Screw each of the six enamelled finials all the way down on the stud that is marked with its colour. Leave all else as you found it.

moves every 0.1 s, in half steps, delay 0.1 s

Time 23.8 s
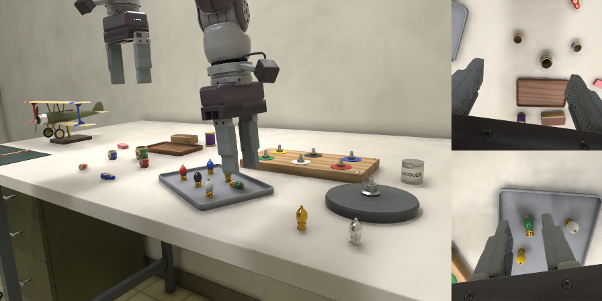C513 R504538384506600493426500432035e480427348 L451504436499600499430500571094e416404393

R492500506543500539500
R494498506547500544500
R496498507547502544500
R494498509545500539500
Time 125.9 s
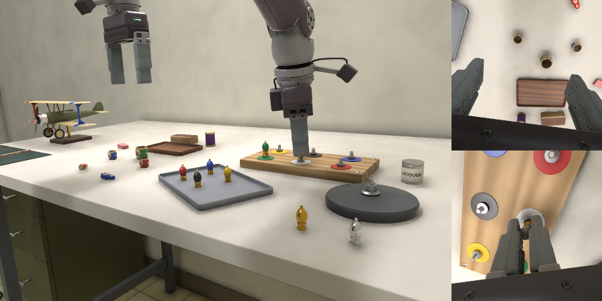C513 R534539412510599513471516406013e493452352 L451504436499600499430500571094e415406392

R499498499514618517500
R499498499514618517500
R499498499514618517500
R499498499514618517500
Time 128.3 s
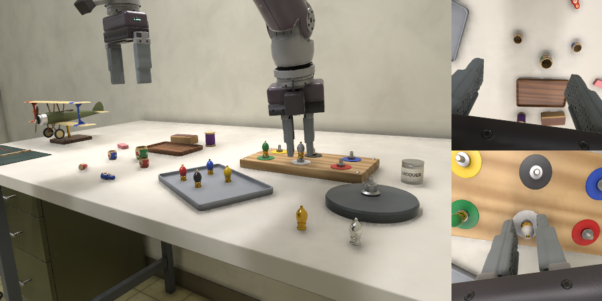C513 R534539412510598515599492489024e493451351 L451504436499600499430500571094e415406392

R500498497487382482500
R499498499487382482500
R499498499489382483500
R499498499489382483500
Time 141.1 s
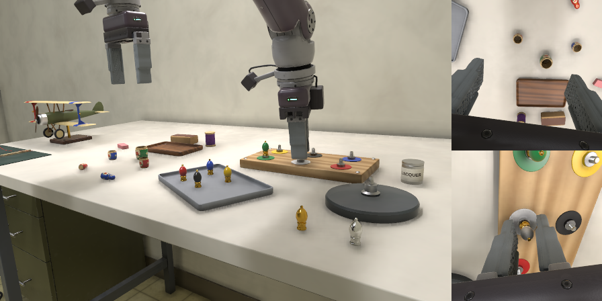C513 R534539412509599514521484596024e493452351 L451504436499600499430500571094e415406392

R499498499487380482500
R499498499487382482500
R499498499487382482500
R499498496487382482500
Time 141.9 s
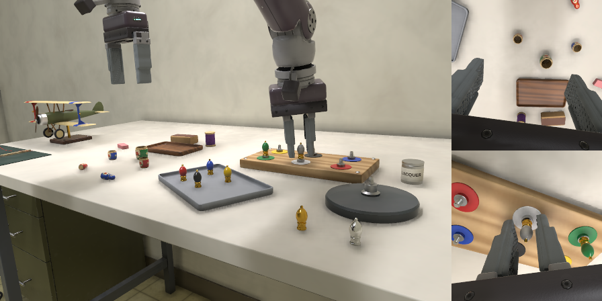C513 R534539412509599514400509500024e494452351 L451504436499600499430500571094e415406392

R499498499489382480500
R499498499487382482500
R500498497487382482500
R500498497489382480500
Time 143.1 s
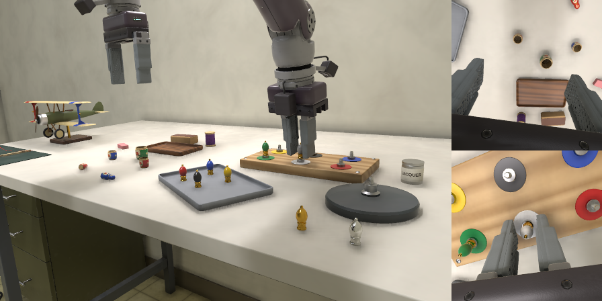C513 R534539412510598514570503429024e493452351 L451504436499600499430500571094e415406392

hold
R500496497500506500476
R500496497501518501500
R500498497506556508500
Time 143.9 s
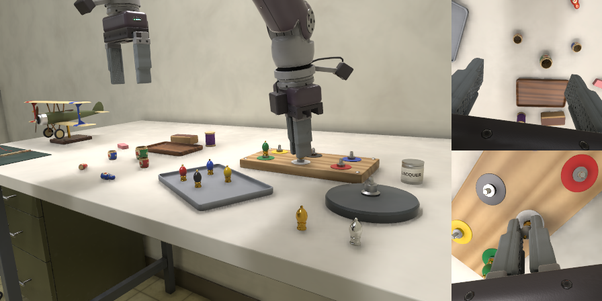C513 R534539412510599514504513401013e493452351 L451504436499600499430500571094e415406392

R499498499516618518500
R499498499516618518500
R499498499516618518500
R499498499514618517500
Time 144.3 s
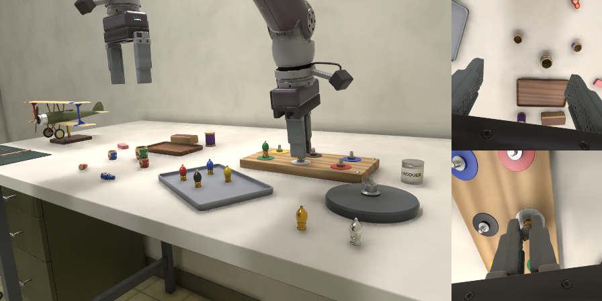C513 R534539412510599513433516428013e493452351 L451504436499600499430500571094e415406392

R499498499513620518500
R499498499513618518500
R499498499513618518500
R499498499513618518500
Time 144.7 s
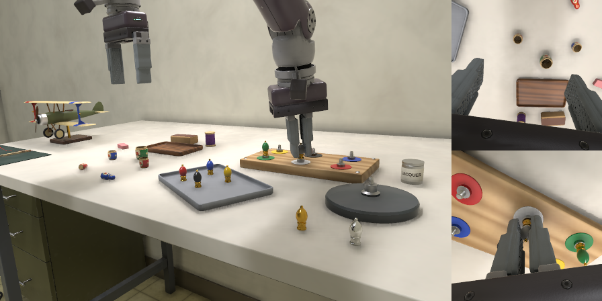C513 R534539412510599514401509509012e493452351 L451504436499600499430500571094e415406392

R499498499513618518500
R499498499514618520500
R499498499514618520500
R500498497513618518500
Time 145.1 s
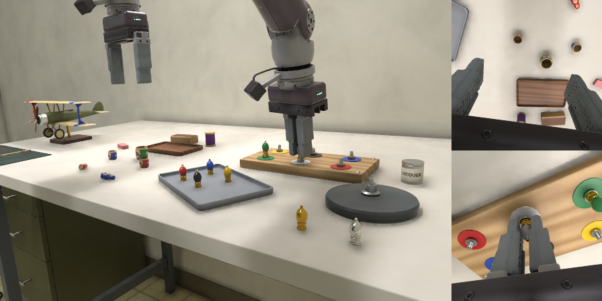C513 R534539412510599514444494583012e493452351 L451504436499600499430500571094e415406392

R500498497513618518500
R499498499514618520500
R499498499516618518500
R499498499516618518500
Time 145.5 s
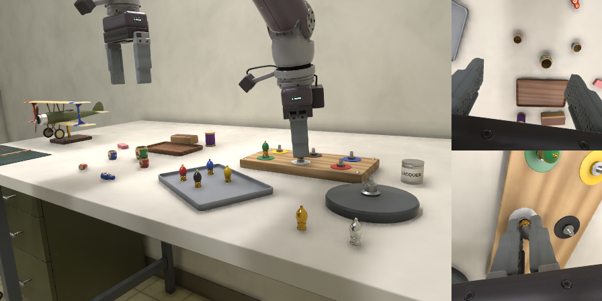C513 R534539412509599513540484590013e493453352 L451504436499600499430500571094e415406392

R499500499514618517500
R499500499514618517500
R499500499514620517500
R499500499513620518500
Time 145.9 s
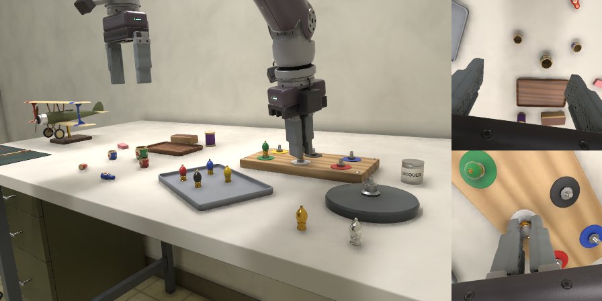C513 R534539412509599514596487524012e494452351 L451504436499600499430500571094e415406392

R499500499511608517500
R500500497507564510500
R499500499501508501512
R499500499496448493500
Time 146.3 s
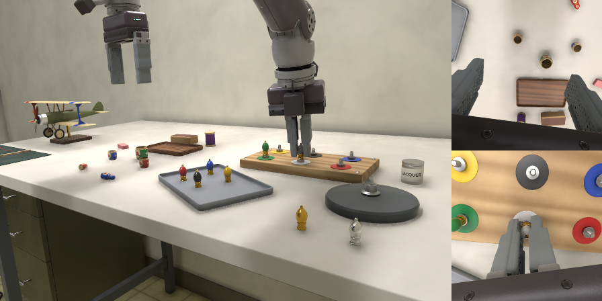C513 R534539412510598514593496464012e493452351 L451504436499600499430500571094e415406392

R499498499491404486500
R500496497487386482500
R499496496487382482500
R497498497489382483500
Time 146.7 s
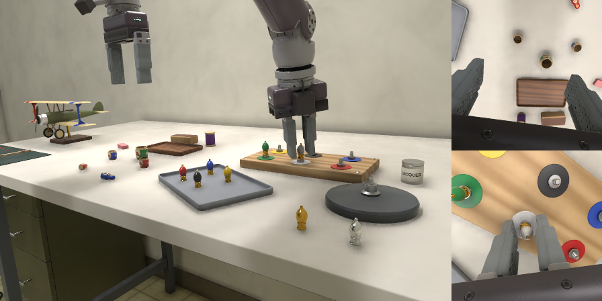C513 R534539412510599514594486532024e493452351 L451504436499600499430500571094e415406392

R500498497490382482500
R500498497489382480500
R500498497487382482500
R499498499487382482500
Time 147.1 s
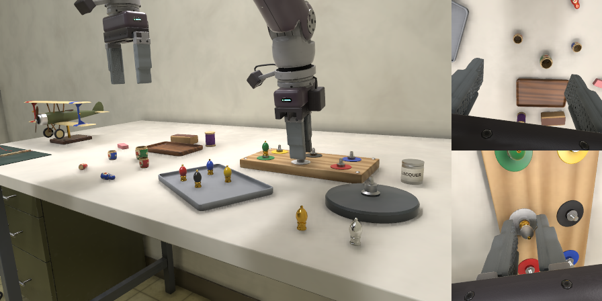C513 R534539412510598515542483589024e493452351 L451504436499600499430500571094e415406392

R499498499487382482500
R497498497487382482500
R499498496489382483500
R500498497489382483500
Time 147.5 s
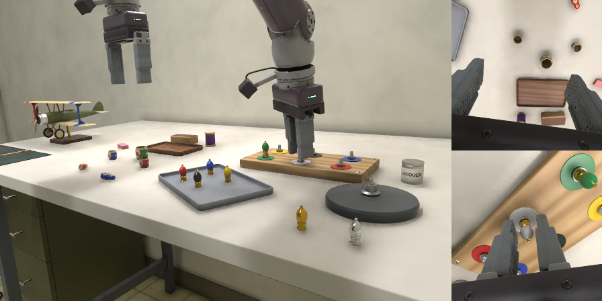C513 R534540412510599514456492589024e493452351 L451504436499600499430500571094e415406392

R500498497489382480500
R499498499489382480500
R499498499487382482500
R500498497487382482500
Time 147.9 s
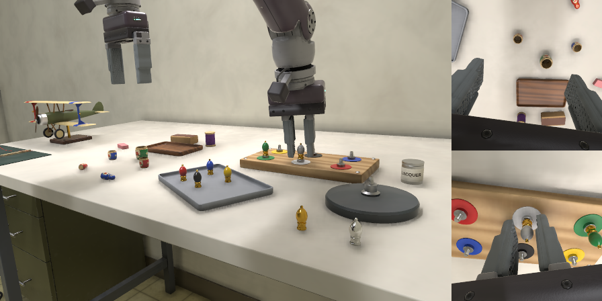C513 R534540412510598515403506522024e493452351 L451504436499600499430500571094e415406392

R500498497489382480500
R499496499489382480500
R497498497487382482500
R500498497487382482500
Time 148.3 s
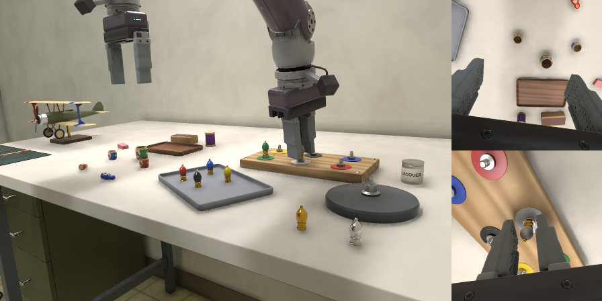C513 R534539412510598514431517430024e493452351 L451504436499600499430500571094e415406392

R500498497487382482500
R499498499490382482500
R499498499490382482500
R500498497489382480500
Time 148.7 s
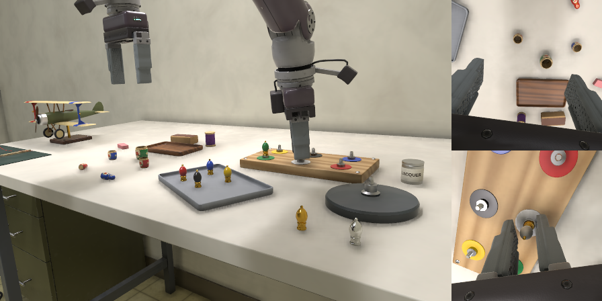C513 R534540412510599514502514401024e493452351 L451504436499600499430500571094e415406392

R500498497489390483500
R499498499493430490500
R499498499499474496500
hold
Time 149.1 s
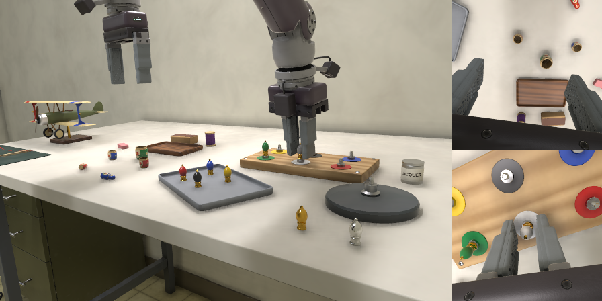C513 R534540412510599514570504429024e493452351 L451504436499600499430500571094e415406392

hold
R499498496500506500476
R499498496501518504500
R500498497506556508500
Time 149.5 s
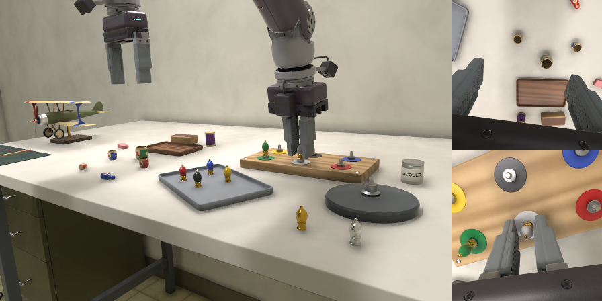C513 R534540412510598514568504427012e493452351 L451504436499600499430500571094e415406392

R500498497510596516500
R500498497513614518500
R500498497513618518500
R500498497513618518500
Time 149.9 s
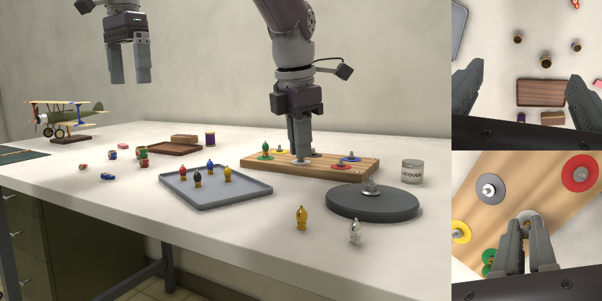C513 R534540412510599514516512402012e493452351 L451504436499600499430500571094e415406392

R497498497514618520500
R497498497516620518500
R499498499514620517500
R499498499513618518500
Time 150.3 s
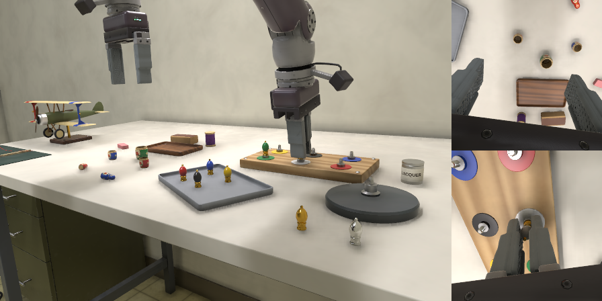C513 R534540412510599514425516436013e493452351 L451504436499600499430500571094e415406392

R499498499514618517500
R499498499514618517500
R499498499513618518500
R499498499513618521500
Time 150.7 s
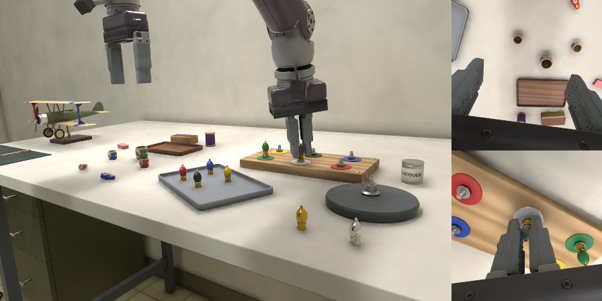C513 R534539412510598514401509509012e493452351 L451504436499600499430500571094e415406392

R499498499514618520500
R500498497513618518500
R500498497513618518500
R500498497513618518500
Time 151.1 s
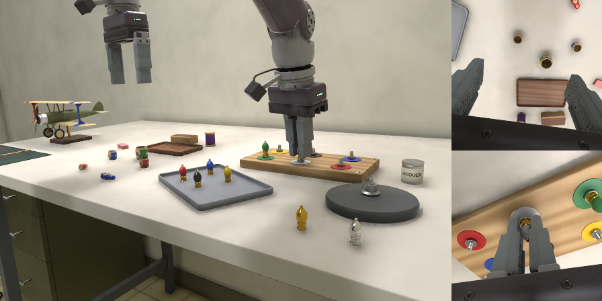C513 R534540412510599514444494582012e493452351 L451504436499600499430500571094e415406392

R500498497514618520500
R499498499514618520500
R499498499516618518500
R499498499514620517500
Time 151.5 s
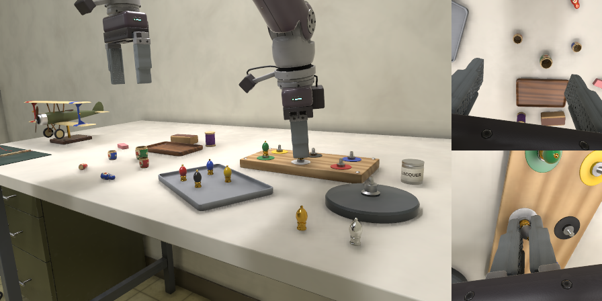C513 R534540412509599513529485594013e494453351 L451504436499600499430500571094e415406392

R499498499514620517500
R499498499514618517500
R499498499514618517500
R500500497514618517500
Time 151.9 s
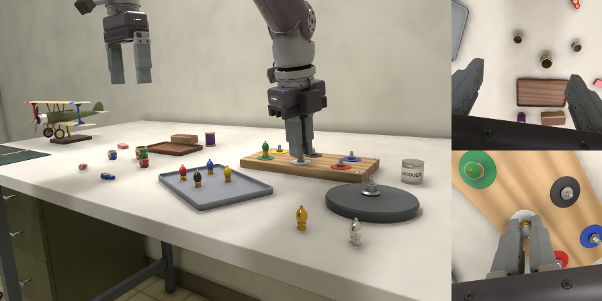C513 R534540412509599514596487524012e494452351 L451504436499600499430500571094e415406392

R500500497511608517500
R499500496507564510500
R497500497501510501512
R499498499496450493500
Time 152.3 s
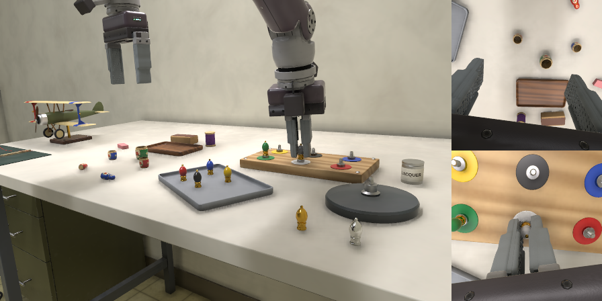C513 R534540412510598515593496464013e493452351 L451504436499600499430500571094e415406392

R500498497489404486500
R500498497487384482500
R499498499489382483500
R499496499489382483500
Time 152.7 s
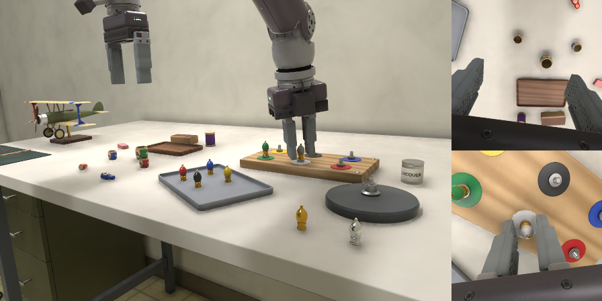C513 R534540411510599514597487522024e493452351 L451504436499600499430500571094e415406392

R500498497489380480500
R500498497489382480500
R497498497487382482500
R497498497487382482500
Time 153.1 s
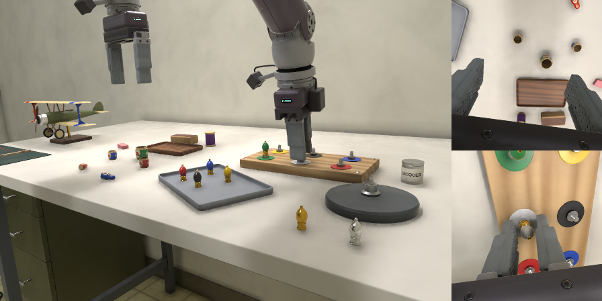C513 R534540412510598514542483589024e493452351 L451504436499600499430500571094e415406392

R499498499489382483500
R500498497489382483500
R500498497487382482500
R500496497489382480500
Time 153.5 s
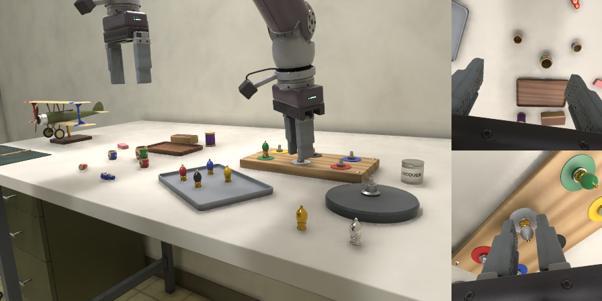C513 R534540412509598514446493584024e494452351 L451504436499600499430500571094e415406392

R499498499489382480500
R499498499487382482500
R497498497487382482500
R500498497487382482500
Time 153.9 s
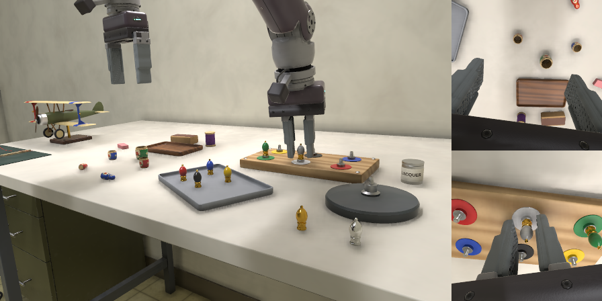C513 R534540412510599514401508511024e493452351 L451504436499600499430500571094e415406392

R500498497489382480500
R500498497489382480500
R499496499487382482500
R497498497487382482500
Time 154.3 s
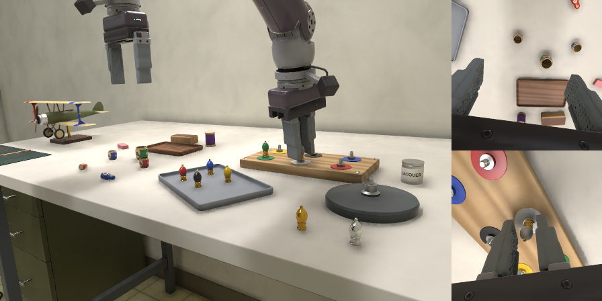C513 R534540412510598514424517438024e493452351 L451504436499600499430500571094e415406392

R500498497489382483500
R500498497490382482500
R499498499489382480500
R499498499489382480500
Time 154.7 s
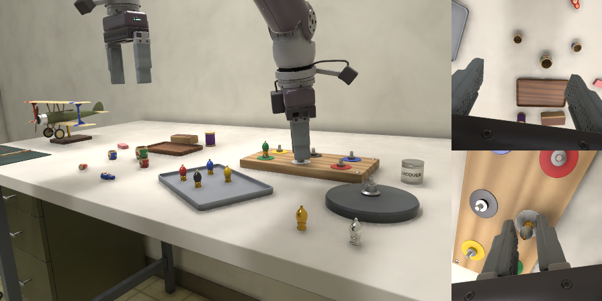C513 R534540411509599514502514401024e494452351 L451504436499600499430500571094e415406392

R500498497489390483500
R500498497493430490500
hold
hold
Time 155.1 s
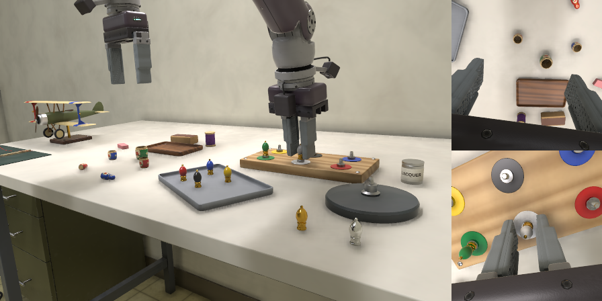C513 R534540412510599514570503428024e494452351 L451504436499600499430500571094e415406392

hold
R497498497501506501476
R497498497503516503500
R500498497507554507500
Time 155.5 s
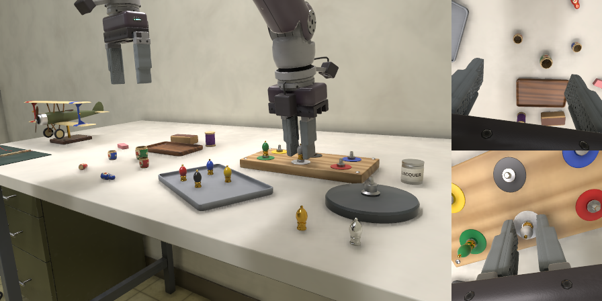C513 R534540412509599514569504428013e494452351 L451504436499600499430500571094e415406392

R500498497510592513500
R500496497511610517500
R500496497511612520500
R500498497513612518500
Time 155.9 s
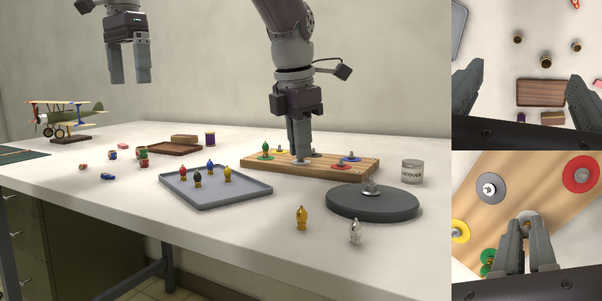C513 R534540412510598514518512402012e493452351 L451504436499600499430500571094e415406392

R500498497514612517500
R500498497514612517500
R500498497514612517500
R500498497514614517500
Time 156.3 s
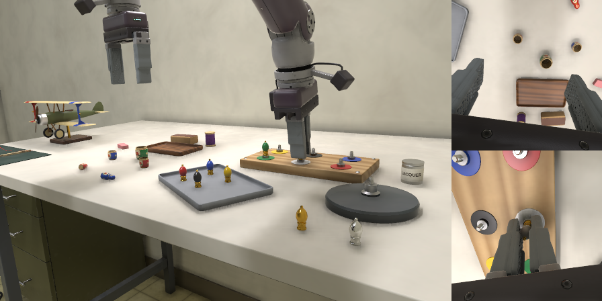C513 R534540412510599513430516430013e493453351 L451504436499600499430500571094e415406392

R499498496514614517500
R499498496511612517500
R499498496511612517500
R499498496511612517500
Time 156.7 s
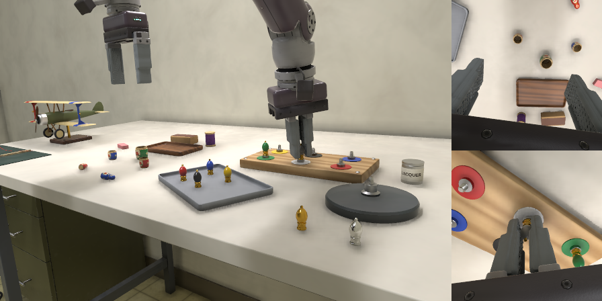C513 R534540412510598514401510497012e493452351 L451504436499600499430500571094e415406392

R499498496513612518500
R497498497511614520500
R499498499513614518500
R501498499513614518500
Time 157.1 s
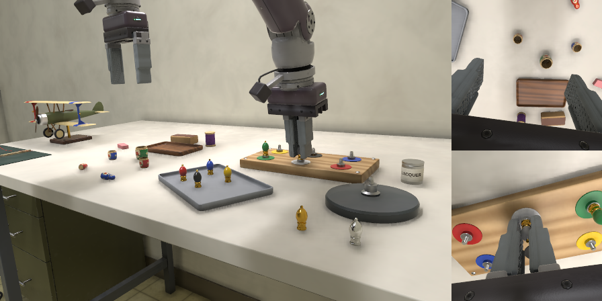C513 R533540411510599514431496573012e493452351 L451504436499600499430500571094e415406392

R500498497513614518500
R500498497511612517500
R501498499511612517500
R503498497514614517500
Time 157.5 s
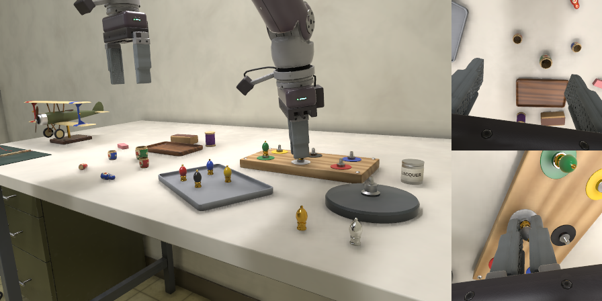C513 R533540412509599513509486599013e493452352 L451504436499600499430500571094e415406392

R503500497514610517500
R501500496510588513500
R501500496507562507500
R501500496506542506500
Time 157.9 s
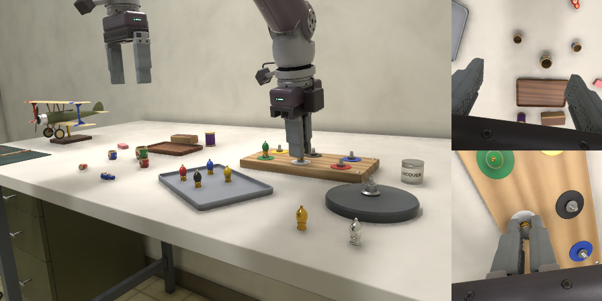C513 R533539412509599514576484563013e494453351 L451504436499600499430500571094e415406392

R500500494504528504500
R500500494501516501500
hold
hold
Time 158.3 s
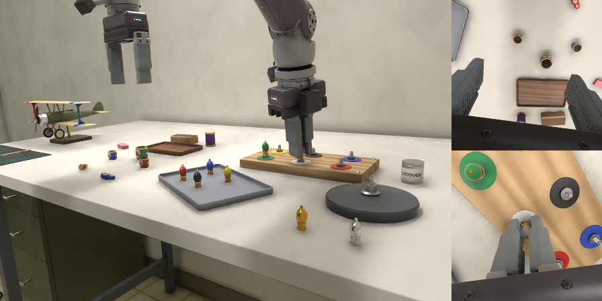C513 R534539412509599514589486543012e494452351 L451504436499600499430500571094e415406392

R499500496501498499518
hold
hold
hold
